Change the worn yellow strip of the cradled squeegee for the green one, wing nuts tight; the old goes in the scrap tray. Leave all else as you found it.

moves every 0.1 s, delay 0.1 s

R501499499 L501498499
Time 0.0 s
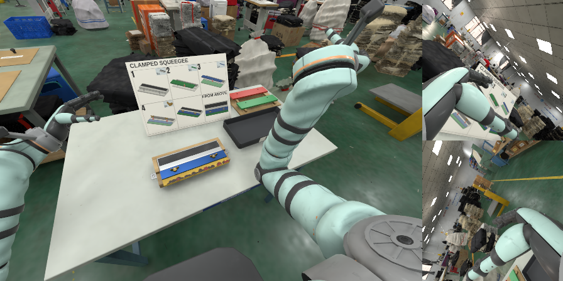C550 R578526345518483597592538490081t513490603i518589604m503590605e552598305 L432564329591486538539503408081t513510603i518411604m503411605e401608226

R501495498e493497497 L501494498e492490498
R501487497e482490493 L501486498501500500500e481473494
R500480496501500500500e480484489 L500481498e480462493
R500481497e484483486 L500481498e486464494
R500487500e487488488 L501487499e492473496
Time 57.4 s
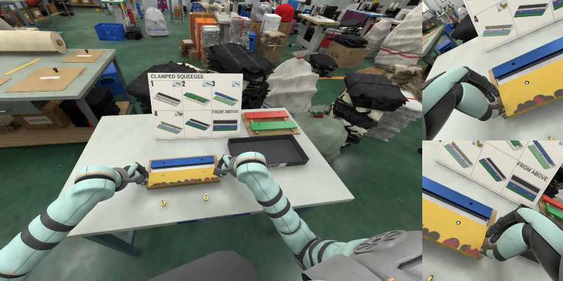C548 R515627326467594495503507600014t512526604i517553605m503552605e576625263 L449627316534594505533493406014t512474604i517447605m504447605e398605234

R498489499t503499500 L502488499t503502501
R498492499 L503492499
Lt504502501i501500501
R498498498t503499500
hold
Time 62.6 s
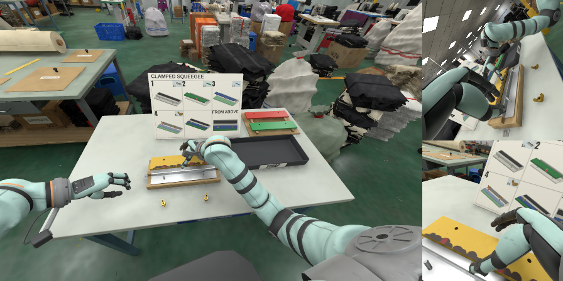C548 R480621338444583491484501599071t513497604i518581606m503581606e561621279 L444607297533591525428541444014t513474604i518447605m504447605e383593210

hold
R501505499501500500500
R501511499
R501511499
R501508499t500504501i500499500m500498500
R501504499t500507501i500497500m500496500
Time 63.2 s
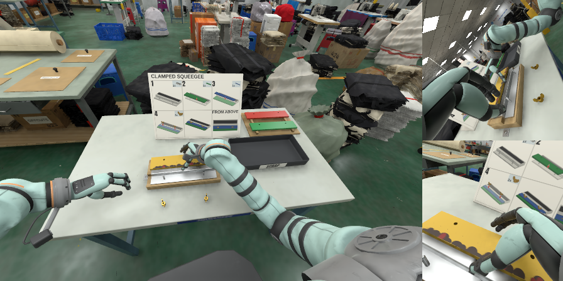C548 R480625337444583491484500599071t513497604i518581606m503581606e562622278 L444607297533591525428541444014t513474604i518447605m504447605e383593210

Ri500497500
Rt500504500i500497500m500496500
Rt500502500i500497500m500495500
Rt500502500i500497500
Rt500503500i500497500m500495500
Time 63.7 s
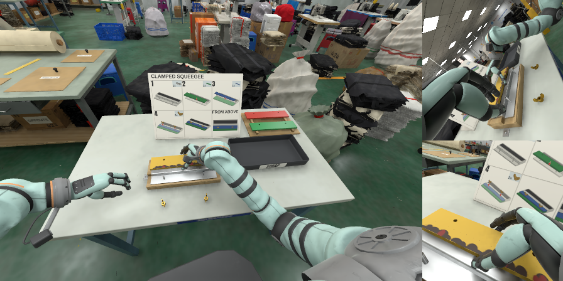C548 R480626337444583491484500599060t513504605i517577606m503576606e562622277 L444607297533591525428541444014t513474604i518447605m504447605e383593210

Ri500497500m500495500
Ri500497500m500495500
Rt500502500i500497500m500501500
Rt499498500i500497500
Ri500497500
Ri500497500
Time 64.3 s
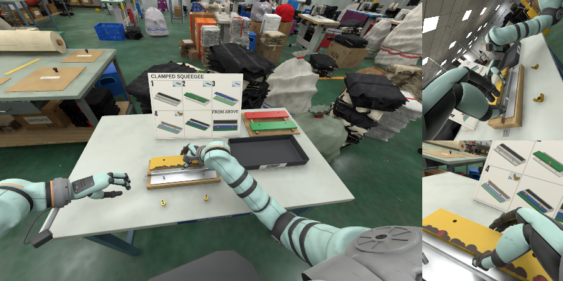C548 R480626337444583491484500599053t513506605i517572606m503572606e562622277 L444607297533591525428541444014t513474604i518447605m504447605e383593210

Rt500502500i500499500m500498500
Rt500507500i500497500m500497500
Rt501512499i500495499m500495499
R501498500i500494499
R501494500t501511499i500493499m500495499
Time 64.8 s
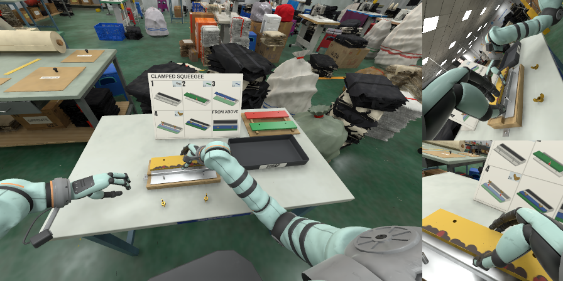C548 R480626337444583491484500599050t513507605i517570605m503571605e562622277 L444607297533591525428541444014t513474604i518447605m504447605e383593210

R501488499t500511499i500491499m501494499
R501481499
R501478500
R501485499
R501494499
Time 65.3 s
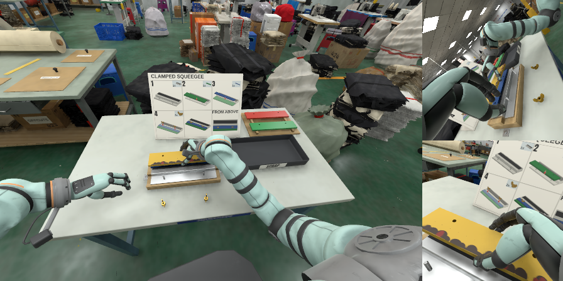C548 R480619337444583491484500599050t512507604i518569605m504570605e560621279 L444607297533591525428541444014t513474604i518447605m504447605e383593210

Rt502513499i500493500
hold
R504498500
R522498504
R542498508500500499500
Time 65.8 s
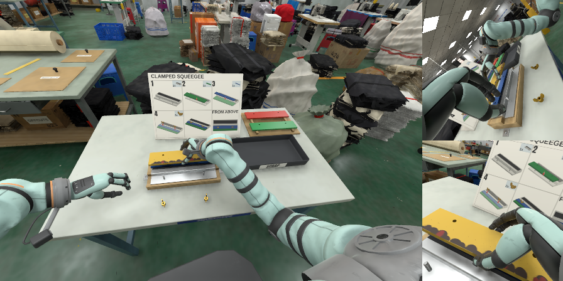C548 R481619338444583491484500599050t513507605i518570605m504570605e560621280 L444607297533591525428541444014t513474604i518447605m504447605e383593210

R552498510
R553498511500500499500
R552499511
R551498511500500499500
R551498511
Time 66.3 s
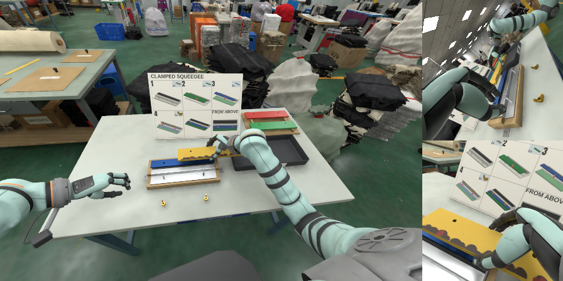C548 R509619344446583491484500599050t513507605i518570605m504570605e579619277 L444607297533591525428541444014t513474604i518447605m504447605e382593210

R551499511500501499500
R551499510
R551498510500500499500
R551498511500500498500e523488494
R551498511e519489494
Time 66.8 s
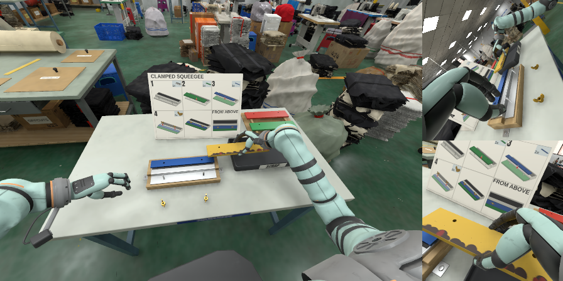C548 R536619351447584491485500599050t513507605i518570605m504570605e597612273 L444607297533591525428541444014t513474604i518447605m504447605e382593210

R550498510499501499500e519488495
R550498510e517488497
R550498510500500498500e515488498
R549500510e512489500
R542509509
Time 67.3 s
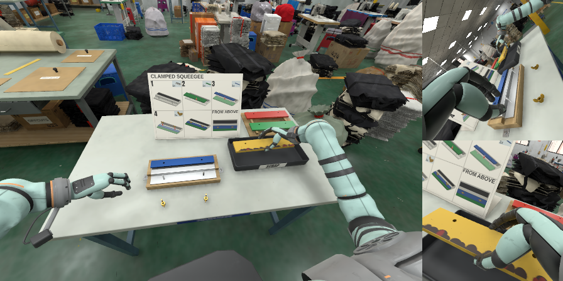C548 R564619357449585491485501599050t513507605i518570605m504570605e607606271 L444607297533591525428541444014t513474604i518447605m504447605e382593210

R532520507500501499500
R518529503
R505534500
R500528499
R499519499t500509500i500494500m500497500
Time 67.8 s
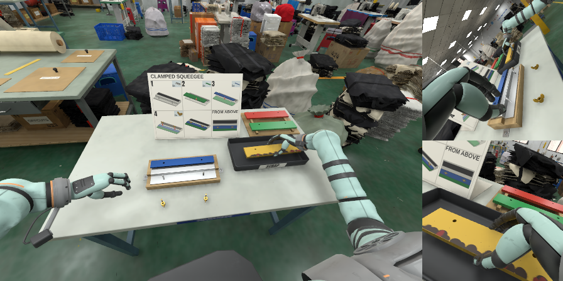C548 R576633360449585491485502599050t513507605i518570605m504570605e607607269 L443607297533591524428541444014t513474604i518447605m504447605e382593210

R499509499t500503500i500498500m500499500
Rt500499500i500501500m500501500
Rt500499500i500502500
Rt500499500i500502500m499502500
Rt500498500i500503500m499503501
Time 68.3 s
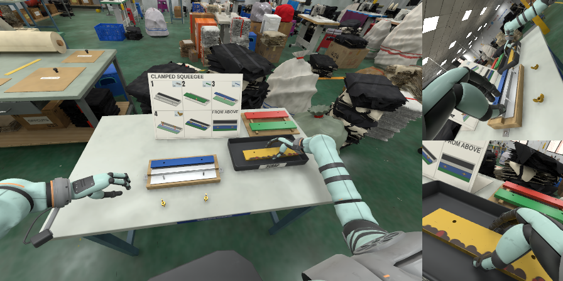C548 R576637360449586492486501599053t513505605i518571605m504570605e605609269 L444608297533591525428541444014t513474604i518447605m504447605e382593210

Rt500495500i500506500m499508501
Rt500495500i500507500m499511501
Rm499512501
Rm498511500
Rm498509500
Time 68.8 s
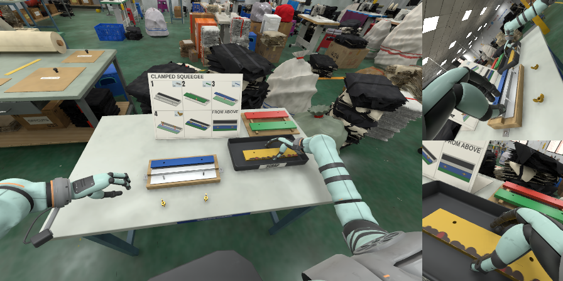C548 R576637360449586492486501599065t513500605i518578605m504577605e605609269 L444607297533591525428541444014t513474604i518447605m504447605e382593211

hold
hold
R500479499t500497500i500503500m498507500e505494504
R499459502e511486509
R494459515500500501500m500499500e506484522
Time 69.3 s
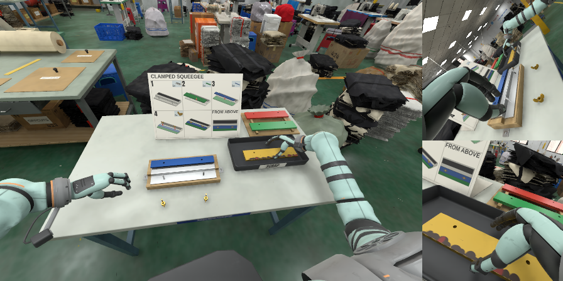C548 R576631360449586492486501599072t513498605i518580605m503586605e606608269 L443608297533591524428541444014t513474604i518447605m504447605e382594210

R488471529500500502500m501496500e495486534
R485484540500500503500m501495501e484489541 L500499499
R483494545500501503500e476490544
R482499547500501502500e471489544
R483499543501501502500m500499500
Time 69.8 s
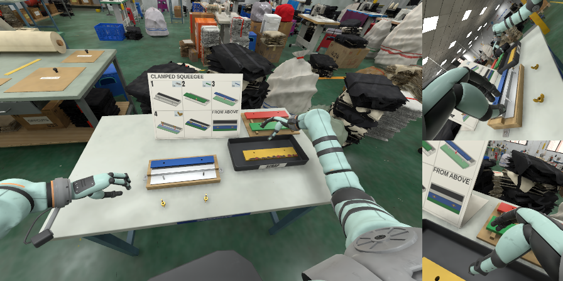C548 R569621379446583491486502599073t513497605i518582605m503582606e601601287 L444608297533591524428541444014t513474604i518447605m504447605e382593210

R489498526
hold
R500498499
hold
B500499500
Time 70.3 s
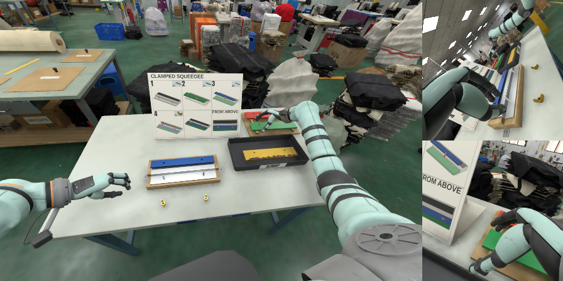C548 R565621389444583492486501599072t513497605i518582605m503581606e594597297 L444607296533591525428541444014t513474604i518447605m504447605e382593210

B501491500
B502477501
B504463502
B505452502
B505447502
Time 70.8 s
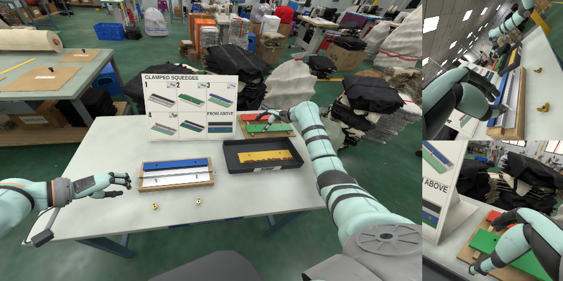C548 R566620389445583492487500599072t513497605i518582605m503581606e593597297 L445608297534591525428542444014t513474604i518447605m504447605e382593210

B505447502
R498497498500500500500 B505453502
L496499497501500500500 B504464502
B502479501
hold
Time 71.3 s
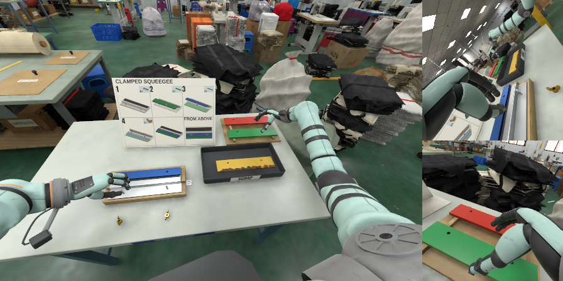C548 R564621388444582492487501599072t513497605i518582605m503581606e590597296 L443607296532591525428541444014t513474604i518447605m504447605e379593208

hold
hold
hold
hold
hold
